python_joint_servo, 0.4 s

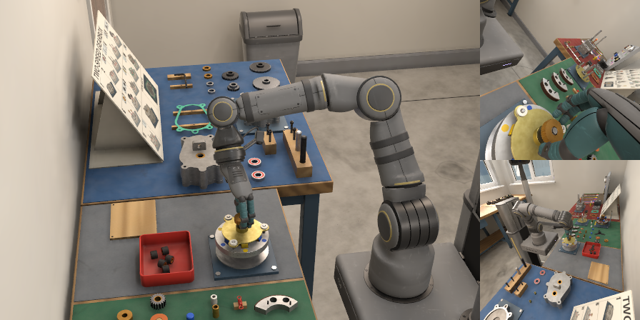R joints -95 -32 -101 94 5 87 -103, 395 -64 110, 2 0 -100, -12 99 0, 37, tips 13 14 105, 20 64 106, 5 64 105. Torso joints 442. Base. Camera 547 993 979, -12 -82 -56, -99 15 -1
arm.servo_j([-1.665, -0.559, -1.762, 1.642, 0.083, 1.519, -1.795])
arm.gripper.move(0.037)
arm.move_thumb(0.013, 0.014, 0.105)
arm.move_index(0.020, 0.064, 0.106)
arm.move_middle(0.005, 0.064, 0.105)
torso.move(0.442)
base.move(0.000, 0.000, 0.000)

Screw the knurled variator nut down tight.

arm.servo_j([-1.942, -0.744, -1.796, 1.453, -0.153, 1.820, -2.032])
arm.move_thumb(0.013, 0.015, 0.105)
arm.move_middle(0.005, 0.065, 0.105)
